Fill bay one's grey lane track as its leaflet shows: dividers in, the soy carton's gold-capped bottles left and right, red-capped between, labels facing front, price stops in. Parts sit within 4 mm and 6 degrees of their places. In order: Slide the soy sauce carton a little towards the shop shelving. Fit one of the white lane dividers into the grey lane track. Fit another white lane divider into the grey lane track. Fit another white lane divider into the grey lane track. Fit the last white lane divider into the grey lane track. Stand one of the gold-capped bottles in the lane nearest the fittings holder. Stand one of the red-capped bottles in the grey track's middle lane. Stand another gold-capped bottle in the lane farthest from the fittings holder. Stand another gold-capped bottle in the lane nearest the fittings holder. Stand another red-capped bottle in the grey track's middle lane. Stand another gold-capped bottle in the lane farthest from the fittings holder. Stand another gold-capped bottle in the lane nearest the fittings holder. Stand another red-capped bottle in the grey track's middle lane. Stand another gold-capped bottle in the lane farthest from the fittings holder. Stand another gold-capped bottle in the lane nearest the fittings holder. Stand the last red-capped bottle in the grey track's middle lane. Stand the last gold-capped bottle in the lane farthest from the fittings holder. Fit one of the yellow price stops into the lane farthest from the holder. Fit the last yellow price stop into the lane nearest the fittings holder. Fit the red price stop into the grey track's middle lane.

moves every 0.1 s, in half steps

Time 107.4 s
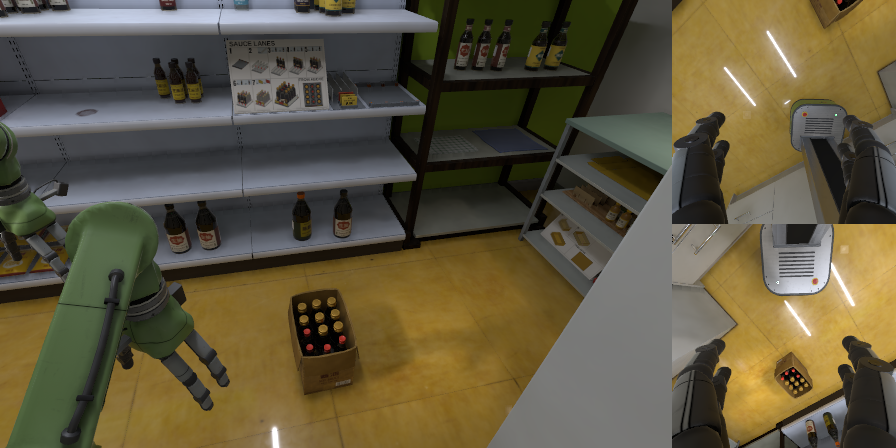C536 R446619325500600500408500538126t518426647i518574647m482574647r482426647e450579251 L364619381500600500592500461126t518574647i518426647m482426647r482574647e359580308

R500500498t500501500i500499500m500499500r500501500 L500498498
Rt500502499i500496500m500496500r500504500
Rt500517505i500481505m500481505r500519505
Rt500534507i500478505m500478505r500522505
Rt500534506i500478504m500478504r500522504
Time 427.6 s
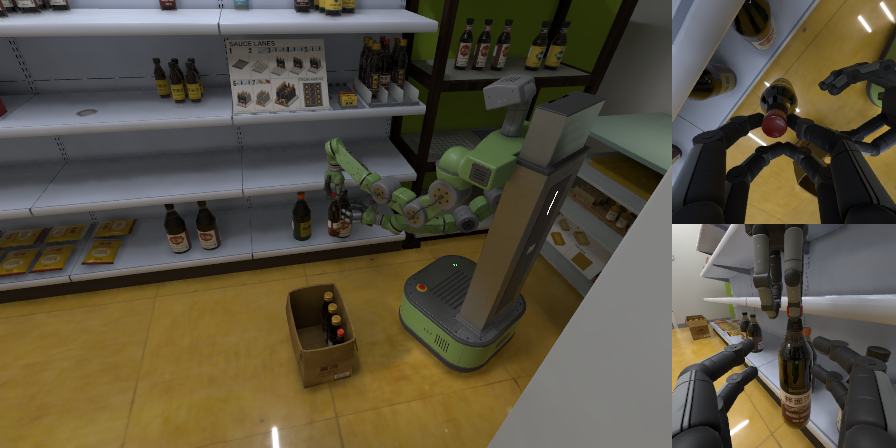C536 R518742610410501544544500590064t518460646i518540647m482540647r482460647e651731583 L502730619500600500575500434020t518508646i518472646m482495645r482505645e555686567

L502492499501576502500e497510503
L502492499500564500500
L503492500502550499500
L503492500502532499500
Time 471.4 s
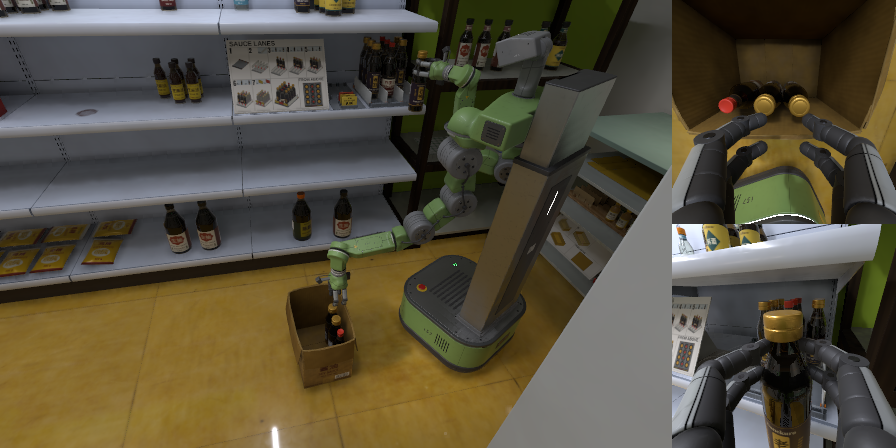C536 R591586660447504585585500553025t519481644i518521645m482534646r482469646e639660599 L509781503500600501473499596038t519527647i518473646m482473647r482527647e581695517

R527460535e484472537 L503518443
R520476525e490486529 L500508466498496501500e495502494
R512488511 L503504485e496494495
L502500493e499494498
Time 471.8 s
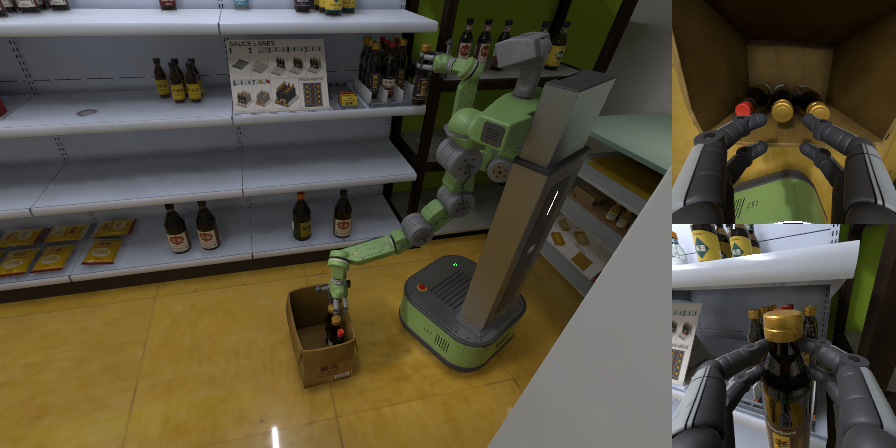C536 R594582665448504585585500552025t519481644i518521645m482534646r482469646e637656605 L509784497500600500471500596038t519527647i518473646m482473647r482527647e580695514

hold
L500498500
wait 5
R504496499
hold
hold
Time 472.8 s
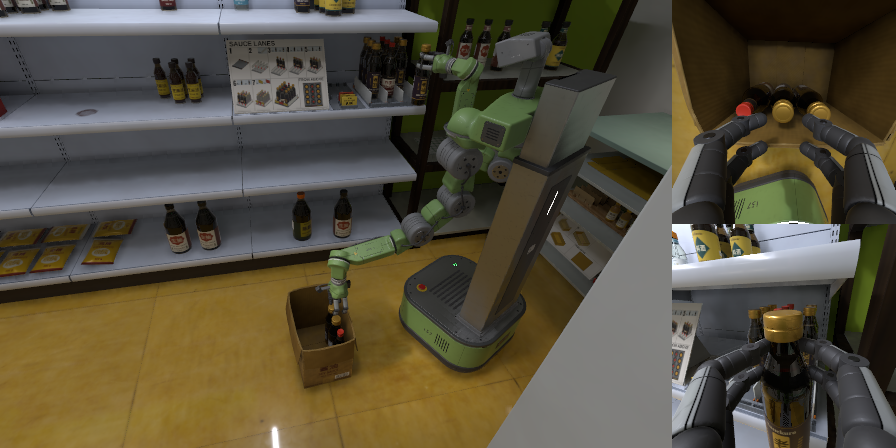C536 R594582665448504585585500552025t519481644i518521645m482534646r482469646e637656605 L509784497500600500471500596038t519527647i518473646m482473647r482527647e580695514

R501498507 L500506500
R498498520500500503500 L500518500
R493500539 L500538500
R490502557500502503500t500524489i500458476m500450474r500551470 L499552498
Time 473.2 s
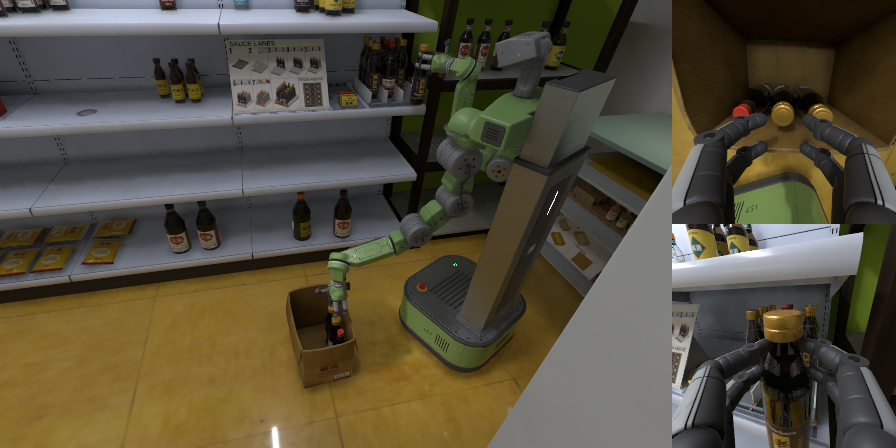C536 R592583669448504585585501552025t519481644i518521645m482534646r482469646e637656608 L509788497500600500470500596038t519527647i518473646m482473647r482527647e578696514

R488500570 L499552498500500500500
R486496577 L500544497
R487494578 L502538499
R487496578501500502500 L500534500
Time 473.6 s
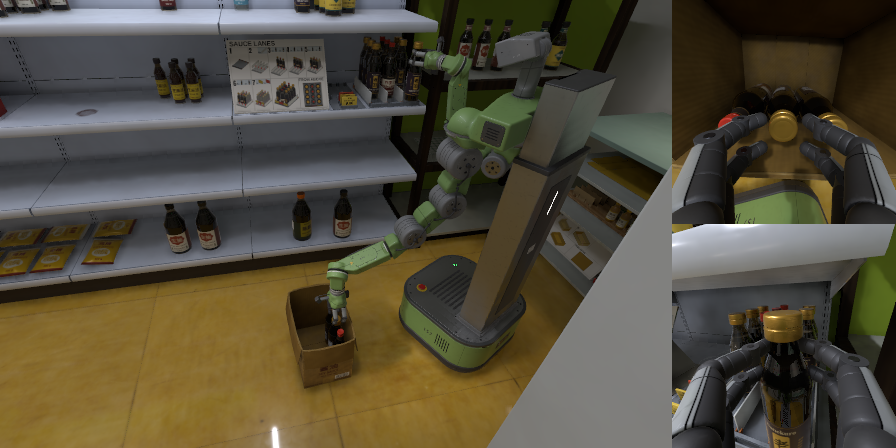C536 R588583685449504586586502551025t518481645i518521645m482534646r482470646e637655618 L508799496500600500470500596038t519527647i518473646m482473647r482527647e573697513

R487502578 L500528500
R486506577 L500520500
R489508569 L503510500
R492508556 L503502500
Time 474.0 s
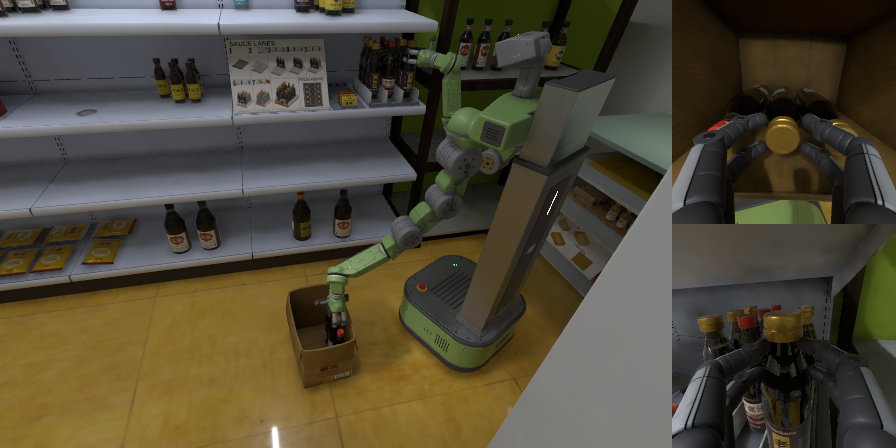C536 R584586702449504586586502551025t518481645i518521645m482534646r482470646e638654626 L508804496500600500470500596038t519527647i518473646m482473647r482527647e570697512

R495506541
R497502531
R496500524
R498502520
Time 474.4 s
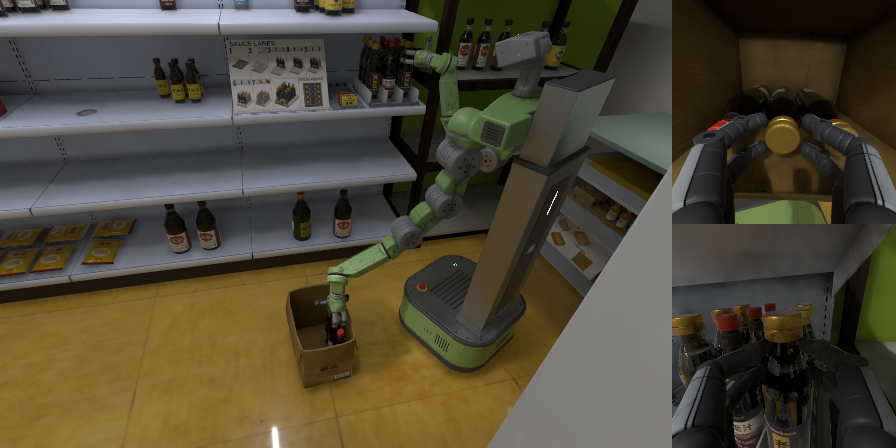C536 R583588710449503586586502551025t518480645i518521645m482534646r482470646e639654630 L508804496500600500470500596038t519527647i518473646m482473647r482527647e570697512

R502506512
R504506502
hold
hold
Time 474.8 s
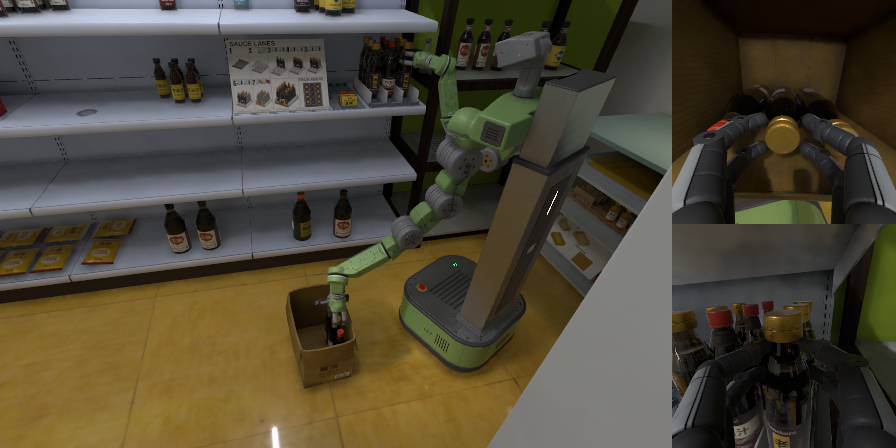C536 R583589712449503586586502551025t518481645i518521645m482534646r482469646e639655630 L508804496500600500470500596038t519527647i518473646m482473647r482527647e570697512

hold
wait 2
R502502499t500513495i500477491m500471491r500530489 Lt500494500i500505500m500506500r500494500
Rt500499500i500499500m500499500r500501500 Lt500489500i500511500m500511500r500488500
Ri500501500m500501500r500499500 Lt500488500i500512500m500512500r500487500
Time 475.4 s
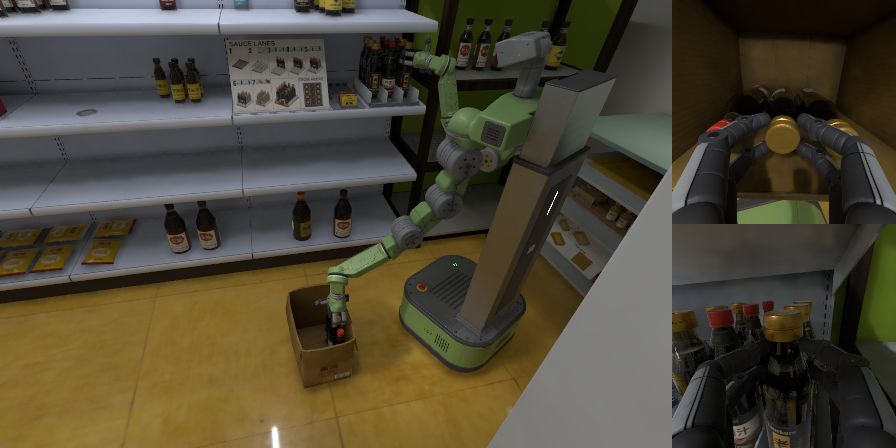C536 R583589712449502586586502551027t518480645i518522646m482535646r482468646e639655630 L508804496500600500470500596029t519522647i518477647m482477647r482522647e570697512

Rt500499500i500501500m500501500r500499500 Lt500496499i500505499m500506499r500494499
Rt500499500i500501500m500501500r500499500 Lt500487494i500519491m500521491r500480491
Rt500498500i500501500m500501500r500498500 Lt500475486i500536479m500538478r500464478
Rt500487501i500512500m500507500r500492500 Lt500469481i500544470m500545469r500456468
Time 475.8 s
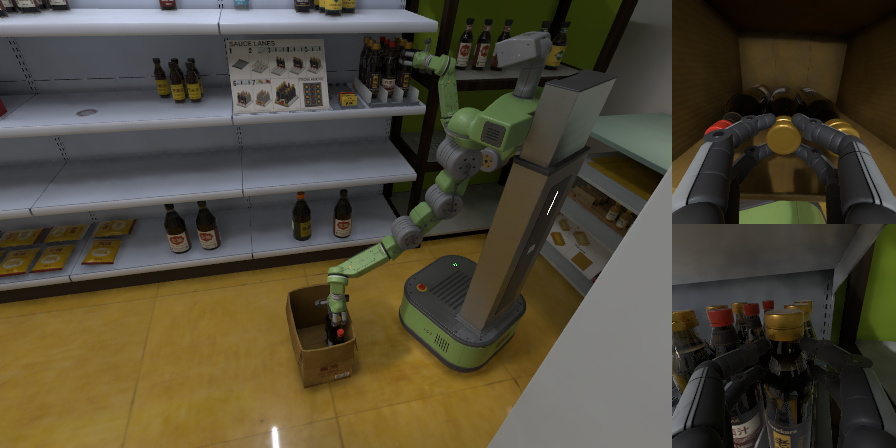C536 R582589711449503586586502551033t518477645i518525646m482539646r482466646e639655630 L508804496500600500470500596014t520514645i518484645m482483646r482516646e570697512

R503500500t500484501i500518500m500512500r500489500 Lt499476487i500536479m500537477r500463477
Rt500486501r500493500 Lt498481491i500530484m500531483r500468483
Ri500507500m500504500r500498500 Lt498482491r500468482
Rm500498500r500502500
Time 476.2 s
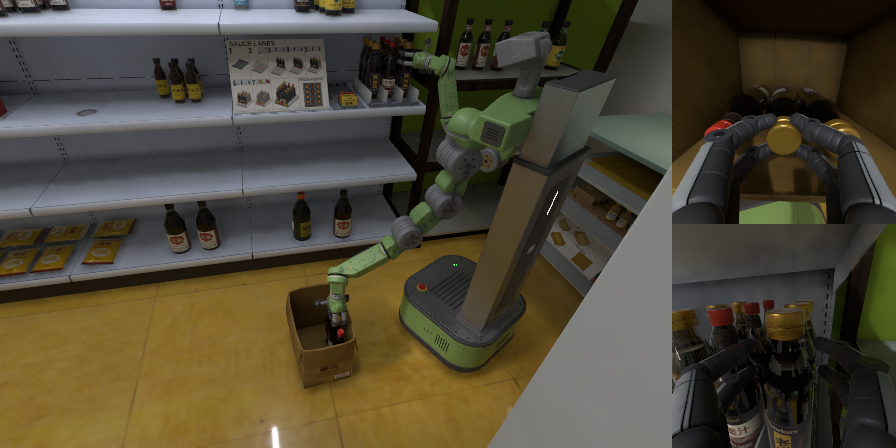C536 R582590712449503586586502551064t518461646i518541646m482549646r482458646e639655630 L508804496500600500470500596013t520514644i518484645m482483645r482516646e570697512

Rm500495500
R506498495t500499500m500494500 L500490500
R513498487m500494500 L500478500
R521496469503500500500 L499458498t498480489i500532482m500534481r500466480
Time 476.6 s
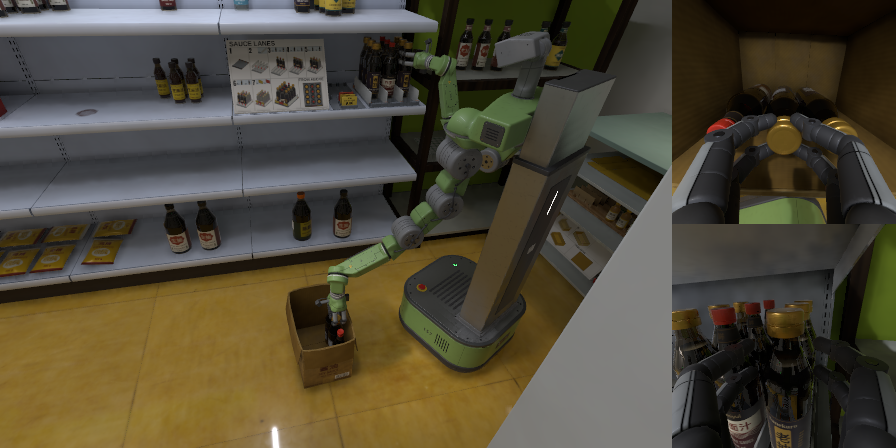C536 R583590710449503586586502551065t518460646i518541646m482542646r482460646e639655629 L508802497500600500470500596013t520514644i518484645m482483645r482516646e571697512

R534496451504500499500 L499436498500502500500t498477487i500536478m500538477r500462476
R536498431504500499500 L499414498t498474485i500540474m500541473r500458472
R530502413m500499500 L500392500t498472483i500541472m500543471r500457470
R519506401 L500380500
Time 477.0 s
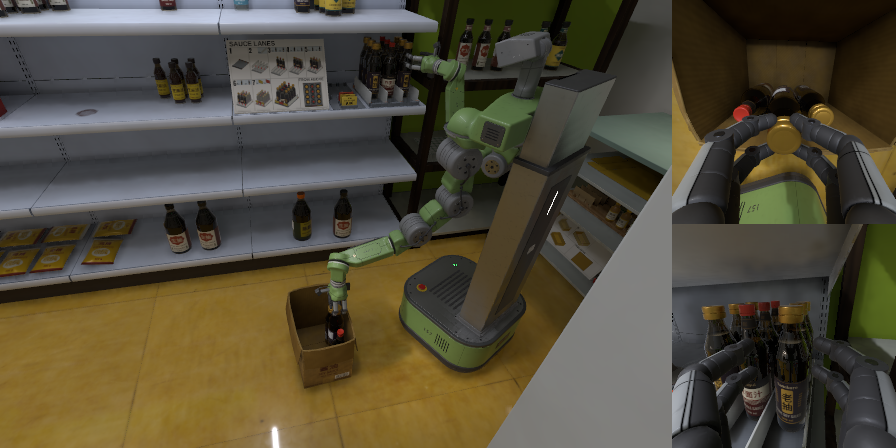C536 R589590693449500586586500551065t518460646i518541646m482541646r482460646e641661622 L508783496500600500471500596012t520513644i518485645m482484645r482516645e578695514

R514508395 L499378498
R509516394500498500500 L499380498e514478504
R503532397500496500500 L499380498
R493552410498494501500 L500380500
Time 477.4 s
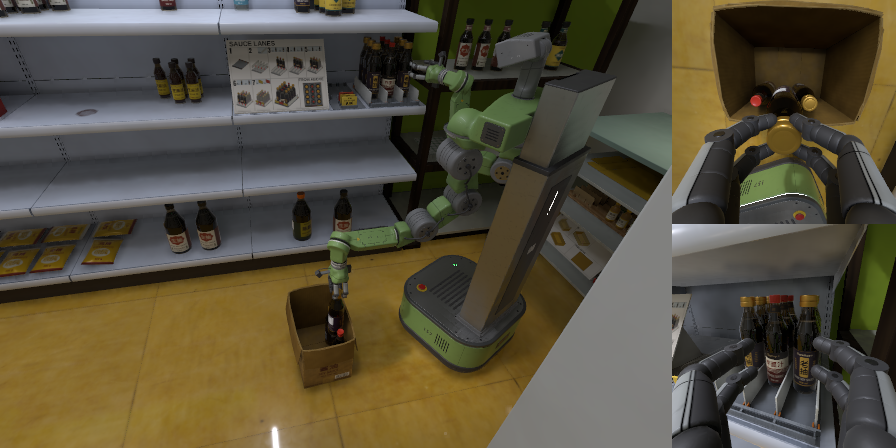C536 R590593674447500585585500553065t518460646i518540646m482540646r482460646e642667608 L508762496500600500471500596012t520513644i518485645m482484645r482516645e583690515

R484572427498490501500 L500378500
R475588445499486498500 L500378500
R471596459499484498500 L500378500
R469598463500484500500 L496394517502506499500
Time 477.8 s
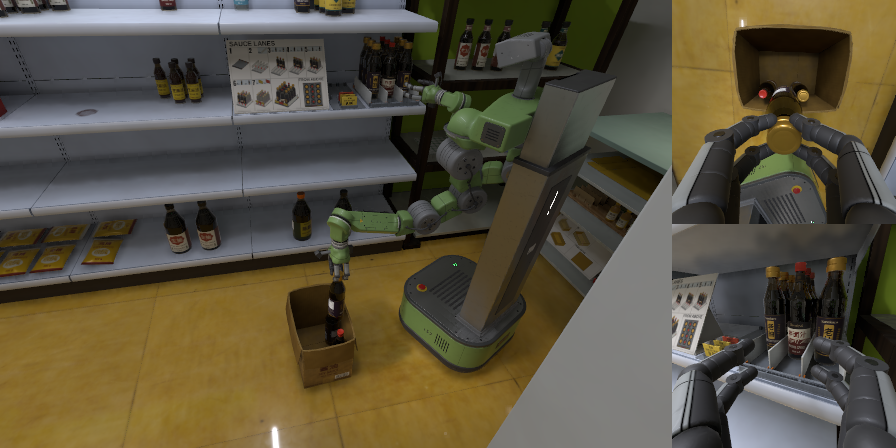C536 R584613660439500579579500561065t518460646i518541646m482540646r482460646e650681598 L508735497499600500472500596012t520513644i518485645m482484645r482516645e583682515

R471600465500484500500 L490420547502518499500
R468600464498484501500 L486450577502530499500
R465598464498484501500 L482472595502536499500
R464594462500486500500 L480484602500538500500
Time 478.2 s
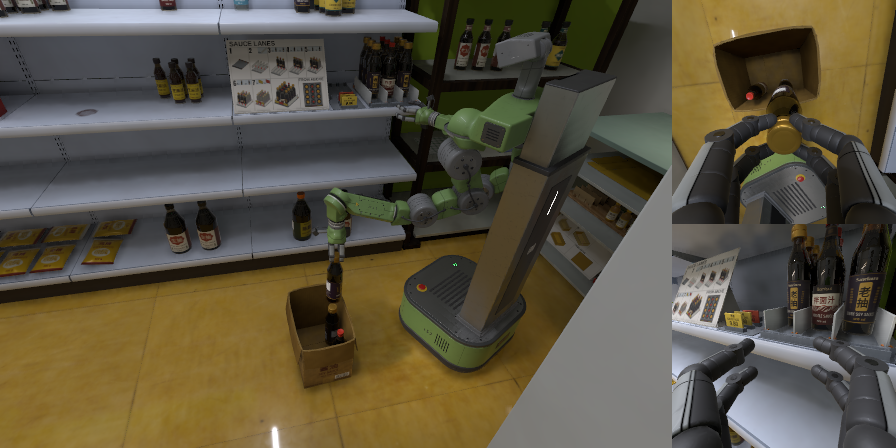C536 R576635652430500572572500570065t518460646i518541646m482540646r482460646e663694590 L505727513500600500493500600012t520513644i518485645m482484645r482516645e581677518

R464592460500486500500 L480486602500540500500
R461590457500486500500 L480484602502540499500
R459590456500486500500 L483484602503540500500
R455586455500486500500 L485482601501540502500
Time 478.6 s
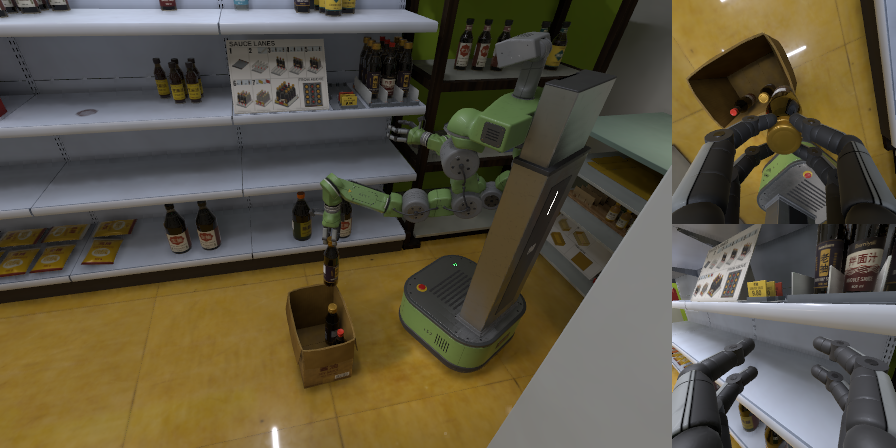C536 R567654642424501565565500576065t518460646i518541646m482540646r482460646e672700585 L501726535501600499523500597012t520513644i518485645m482484645r482516645e576675524

R453584453500486500500 L486480600501538502500
R451582450500486500500e512506495 L489476600503538500500e468504534
R449580448500488500500e507500496 L492474597503540500500e470502535
R448576447501488502500 L494470596501540502500
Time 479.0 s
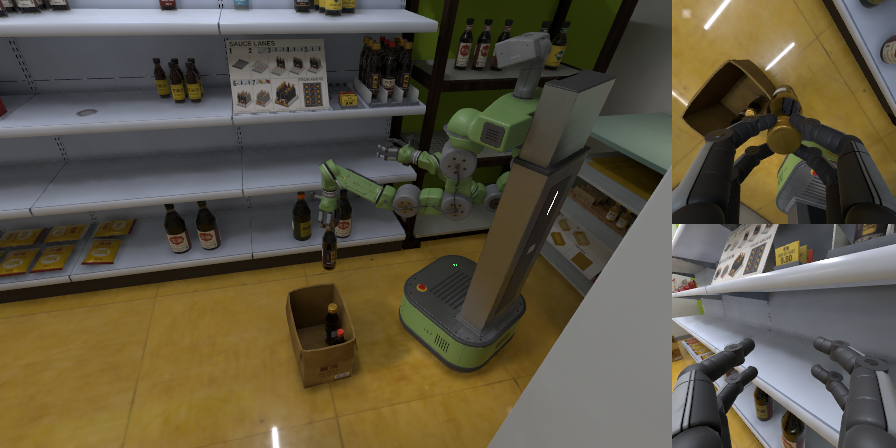C536 R555672631419501558558500581065t518460646i518540646m482540646r482460646e676702584 L498722556501600500550500587012t520513644i518485645m482484645r482516645e570675531

R447574445501488502500 L497466596501540502500
R444572445500490500500 L499466597501540502500
R443572446500490500500 L501464592503538500500
R444572445500488500500 L503460591503538500500
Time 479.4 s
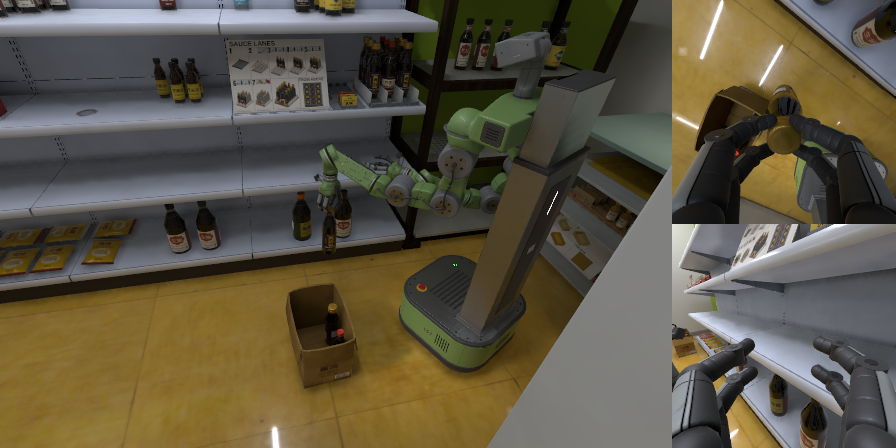C536 R542688620415500552552500585065t518460646i518540646m482540646r482460646e672704584 L498717577501600500573500568012t520513644i518485645m482484645r482516645e565670540

R443572443500488500500 L507456593500540500500
R441570448498490501500 L510454593501540502500
R438570453498490501500 L510452590501540502500
R438564469499492498500 L511452589501538502500
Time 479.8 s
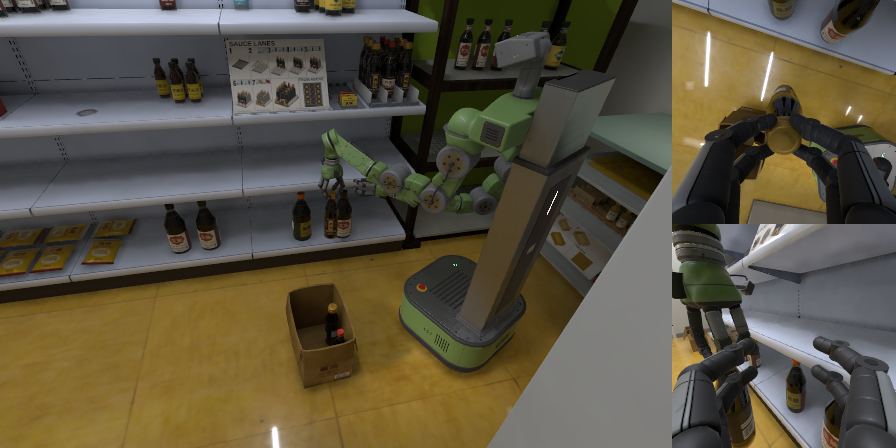C536 R529703609411500546546500589065t518460646i518540646m482540646r482460646e663706583 L499708596500600499590500544012t520513644i518485645m482484645r482516645e560663551

R440552490499494498500e467494498 L511450589503538500500e481470555
R451536507 L513454585502538499500
R466522512 L511456579500536500500
R482508510 L509462565501528502500
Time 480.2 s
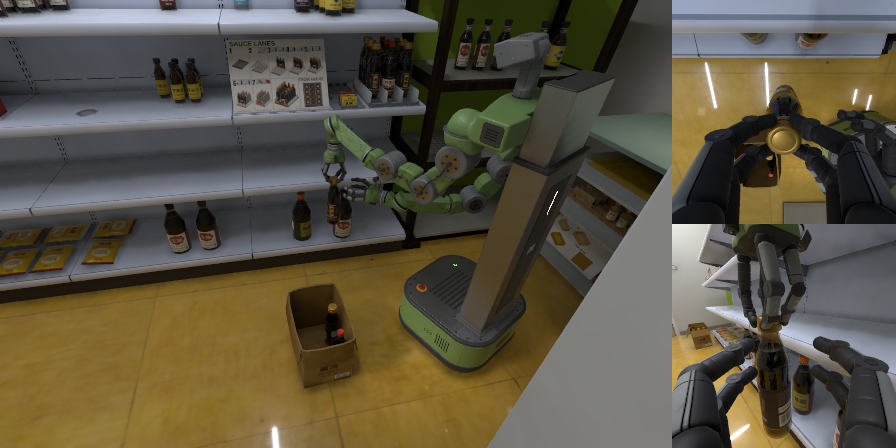C536 R519711610410500544545501590065t518460646i518540646m482540646r482460646e653704583 L501701614501600499598499518012t520513644i518485645m482484645r482516645e557656563

L509470542501518502500
L507480521501510502500
L502488506
hold
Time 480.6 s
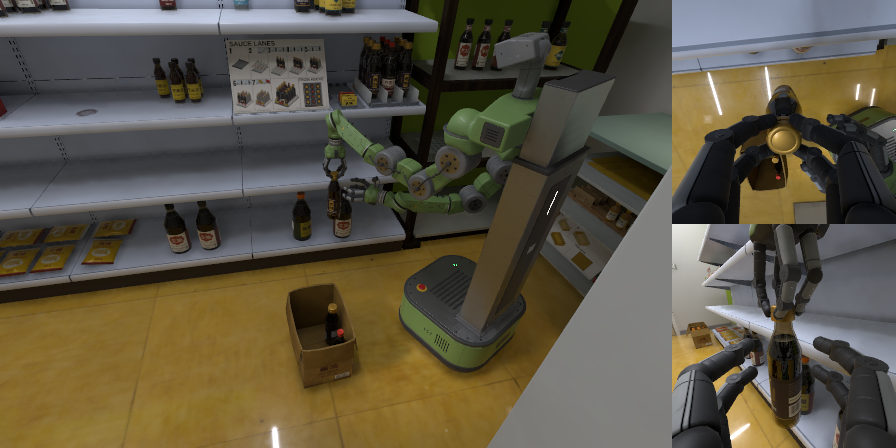C536 R519711610410501544544501590065t518460646i518541646m482540646r482460646e652704583 L502699619500600499599500512012t520513644i518485645m482484645r482516645e556653567

hold
hold
hold
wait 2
R500496500
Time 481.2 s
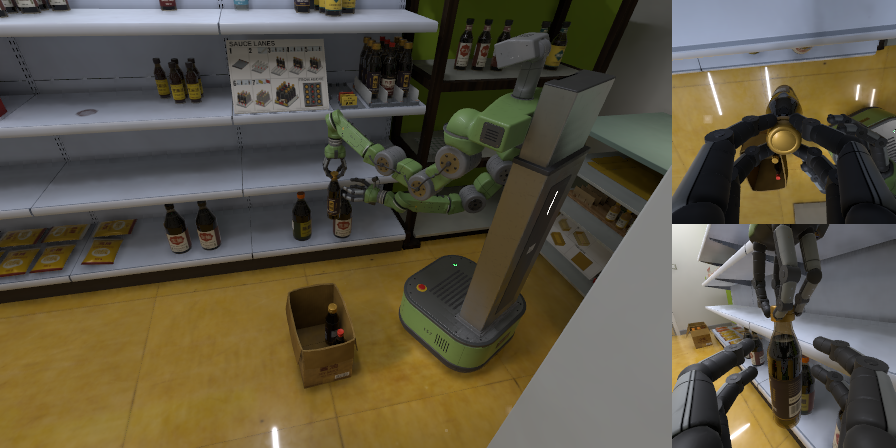C536 R519711610410501544544501590065t518460646i518541646m482540646r482460646e652704583 L502699619500600499599500512012t520513644i518485645m482484645r482516645e556653567

hold
hold
hold
R502498499501504502500 L503492500500494500500
R497496497501508502500 L503492500500486500500
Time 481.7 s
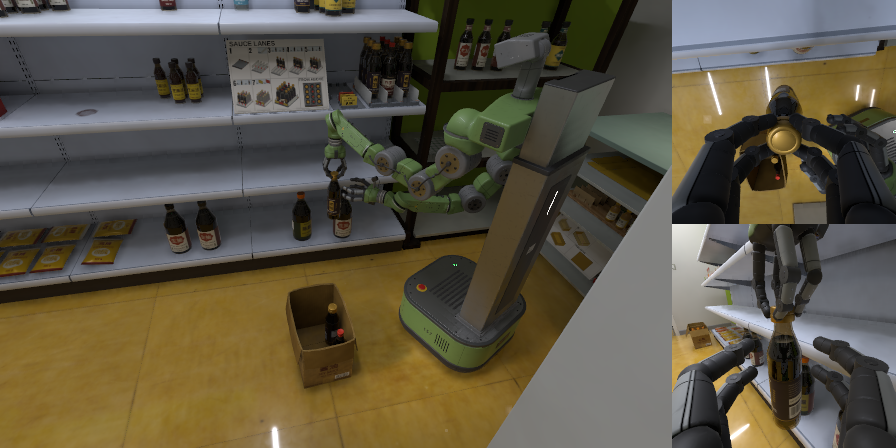C536 R518711610411501545545501589065t518460646i518541646m482540646r482460646e651704583 L502699619500600499599500513012t520513644i518485645m482484645r482516645e556653567

R492496494502514499500 L503492500501472502500
R490496490502518499500 L502490499501458502500
R491496492501516502500 L503490497500442500500
R494496492501512502500 L504492499500430500500
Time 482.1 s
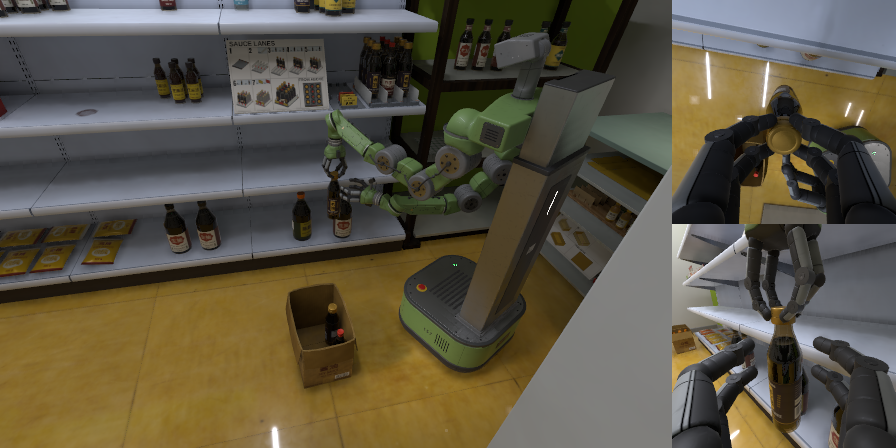C536 R516710609416500554554500584065t518460646i518540646m482540646r482460646e645702581 L501699619500600500593500536012t520513644i518485645m482484645r482516645e556651566

L503492500500424500500e500488500
L503490500501426502500
L502492499498436501500
L503492497498450501500
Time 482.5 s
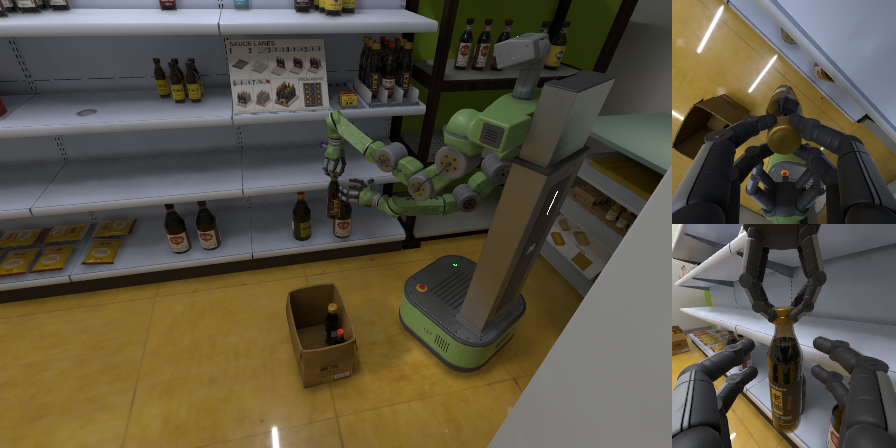C536 R516710609418500557557499582065t518460646i518540646m482540646r482460646e644701580 L501699619500600499557500582012t520513644i518485645m482484645r482516645e556648566

Re498498501 L504492499500466500500e498504501
L503490500501480502500
L503490500501490502500
hold
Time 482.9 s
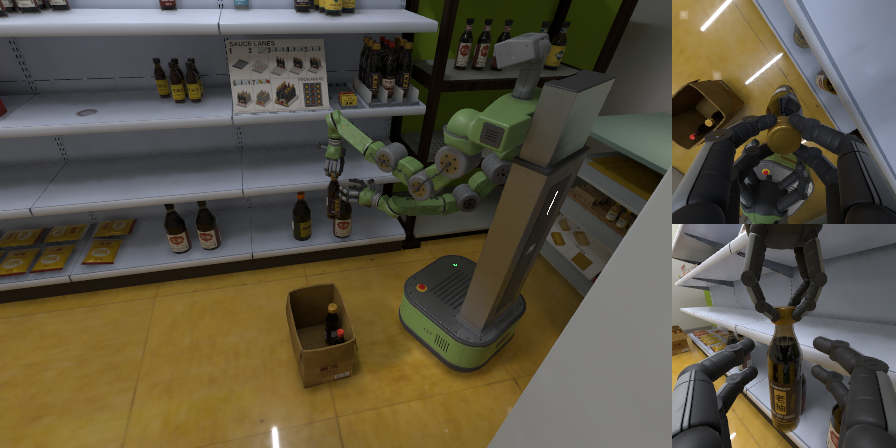C536 R516710609418500557557499582065t518460646i518540646m482540646r482460646e644701580 L502698619500600500541500591012t520513644i518485645m482484645r482516645e557649566

hold
hold
hold
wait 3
L503492497
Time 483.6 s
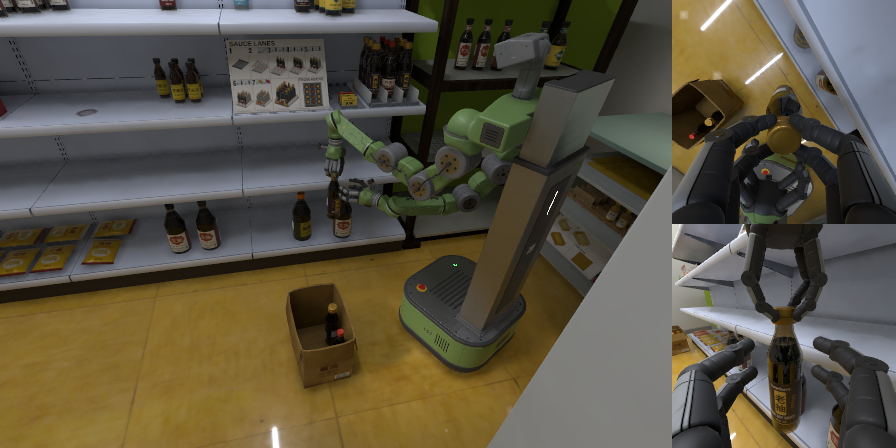C536 R516710609418500557557499582065t518460646i518540646m482540646r482460646e644701580 L502699619500600500541500591012t520513644i518485645m482484645r482516645e557649566

hold
hold
hold
R495498507t500501500i500499500m500499500r500501500 L504490499500496500500
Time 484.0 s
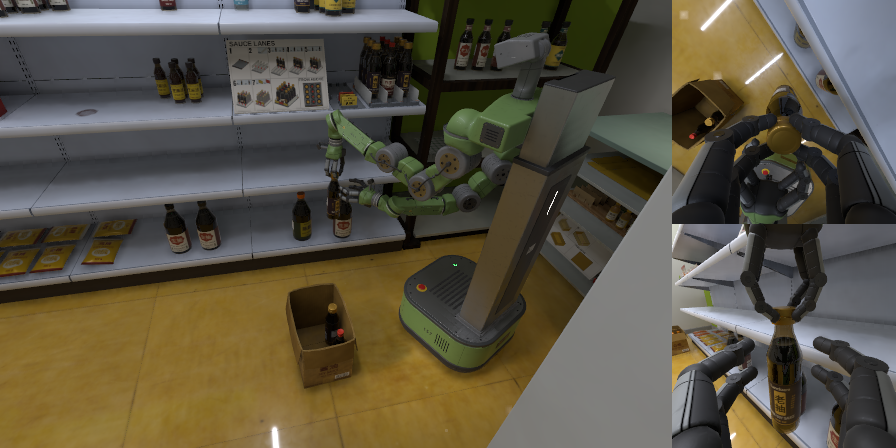C536 R516710609418500557557499582065t518460646i518540646m482540646r482460646e644701580 L502699619500600500541500591012t520513644i518485645m482484645r482516645e557649566

R487498513498496501500t500503500i500495500m500495500r500505500 L504490499500490500500
R474496522497492500500t500515498i500479497m500479497r500521497 L503492500500488500500
R465498529499492498500t500501500i500498500m500498500r500502500 L503492500500490500500
R460496530500494500500t500499501i500502501m500502501r500498501 L503492500500494500500
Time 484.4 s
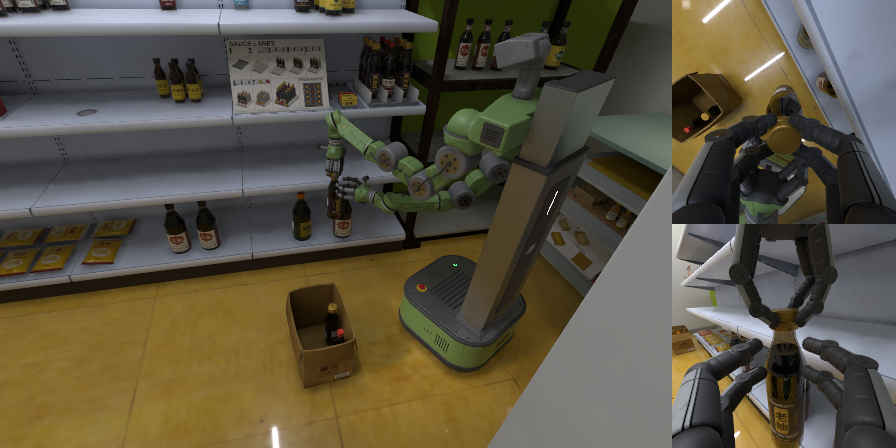C536 R510710613416500554554500584043t518469645i518528645m482528645r482472645e639699582 L502698619500600500534500594012t520513644i518485645m482484645r482516645e557648566

R465500527500494500500t500494501
R471496519
R480496514
Rr500499500
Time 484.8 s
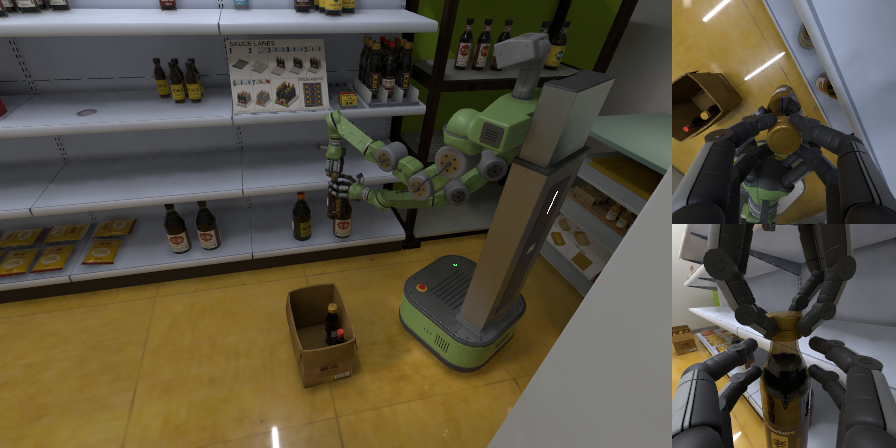C536 R503710618414500552552500586057t518463646i518536647m482536647r482464647e633695584 L502699619500600500533500594012t520513644i518485645m482484645r482516645e557648566

hold
R503498500
hold
Rm500500499
Rt500503500i500497500m500497500r500503500
Rt500508500i500491500m500491500r500509500
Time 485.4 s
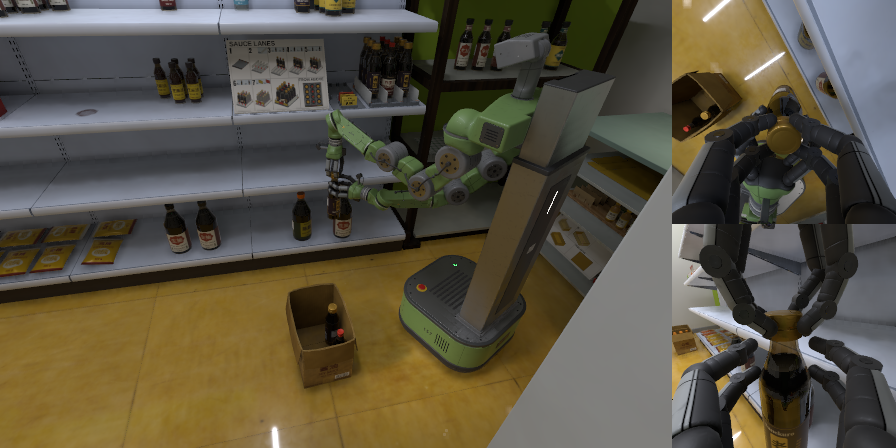C536 R503710618414500551551500586054t518465646i518535647m482536647r482465647e632695584 L502699619500600500533500594012t520513644i518485645m482484645r482516645e557648566

Rt500512500i500488500m500488500r500512500
Rt500512500i500487500m500501500r500500499
Rt500512500i500488499r500499499
Rt500502499i500495498m500491498r500509498
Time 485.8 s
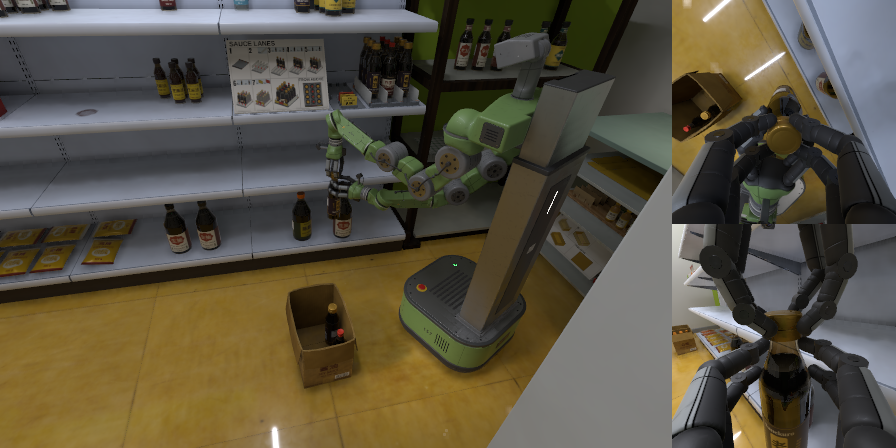C536 R503710618414500551551500586029t518478647i518523647m482536647r482465647e632695584 L502699619500600500533500594012t520513644i518485645m482484645r482516645e557648566

Rt500510495i500481492m500473493r500527493
Rt500519490i500469484m500460485r500539485
Rt500522490i500466483m500459484r500542483
Rt500522489i500465481m500457481r500544481
Rt500524488i500463479m500454479r500546479
Rt500527486i500459475m500450475r500550475
Rt500528485i500457473m500448473r500552473
L502494499t499474484m500542471
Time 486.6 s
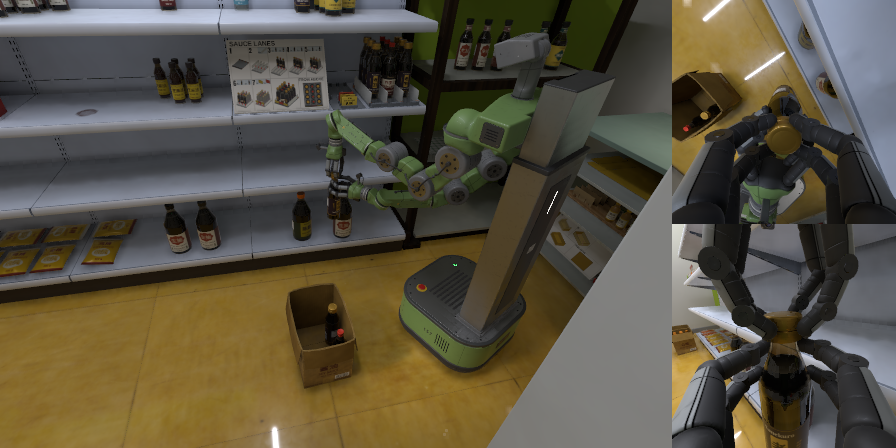C536 R502710618414501551551500586024t518480644i518521645m482533646r482469646e632695584 L502699619501600500533500594012t520513644i518485645m482484645r482516645e557648566

Lt499482490i500531482m500533481r500467481
Lt499500499i500508496m500510496r500490495
Lt499513503i500491502m500492501r500508501
Lt499514503i500488502m500489501r500511501
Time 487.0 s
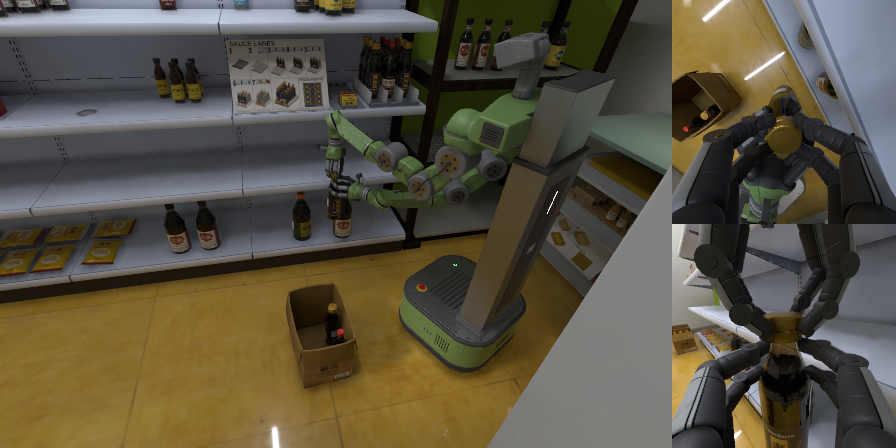C536 R503711618414501551551500586024t518480644i518520645m482532646r482469646e632695584 L502699619501600500533500594017t520517645i518483645m482482646r482519646e557648566

Lt498514502i500487502m500488501r500511501
Lt499506501i500493501m500491501r500508501
Lt499501500i500498500m500497500r500502500
Lt500498500m500501500r500499500
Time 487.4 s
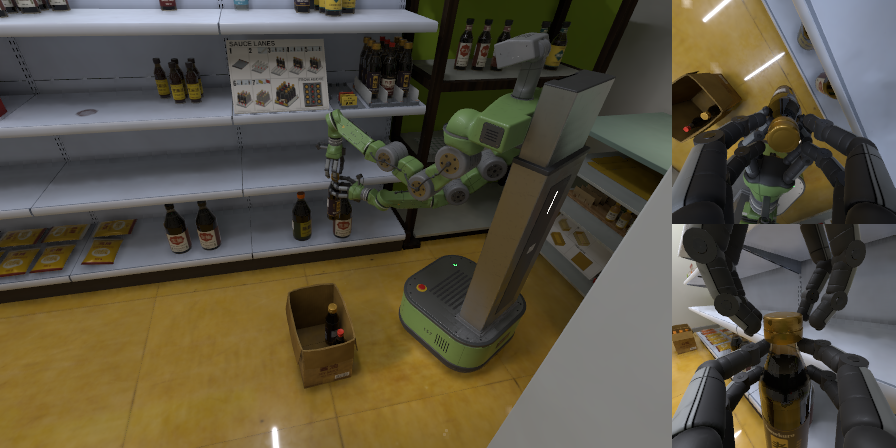C536 R503711618414501551551500586024t518480644i518520645m482532646r482469646e633695584 L502698619500600500533500594040t518529647i518472647m482470647r482529647e557648566

L504490499
L504478499m500502500
L504460499
R503492497 L503448497
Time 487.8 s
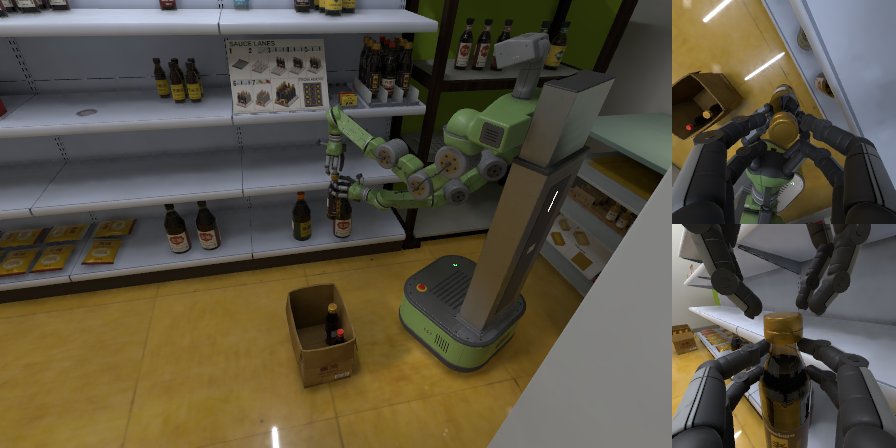C536 R503711618414501551551500586024t518480644i518520645m482532646r482469646e632695584 L502694619500600500533500594038t518527647i518473647m482472647r482528647e557645566

R512492493 L503454497e494480505
R524492485 L503468497
R544490474 L504490492500506500500
R563484466 L503506479500512500500
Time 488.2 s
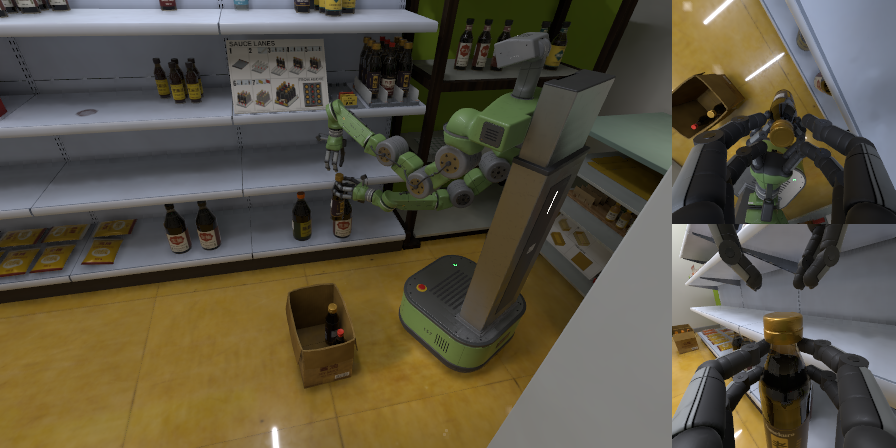C536 R509710614414501551551500586024t518480644i518520645m482532646r482469646e638698583 L502688617500600500536500593038t518527647i518473647m482473647r482528647e556642566

R582472471501502502500 L505524459500522500500
R591454484501506502500 L505536444500532500500
R584434514500508500500 L506542435500538500500
R573420538500510500500 L506544432500538500500
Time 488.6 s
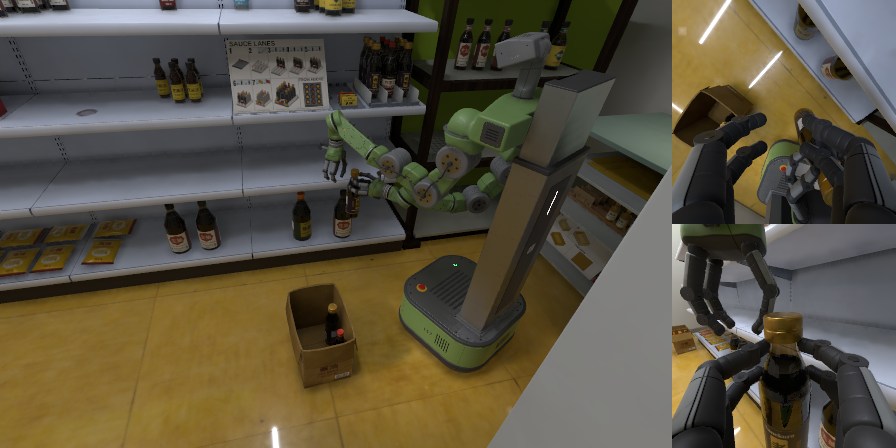C536 R527700613416502554554500584024t518480644i518520645m482532646r482469646e655703582 L502696606500600500557500582038t518527647i518473647m482473647r482528647e559651558

R567416553501512502500e525502505 L508546431498538501500e521542457
R564416556501512502500e535504508 L505546431498540501500
R563412554501512502500t500527487i500457475r500551472 L505546431500540500500
R561410551501514502500 L506546432499540498500
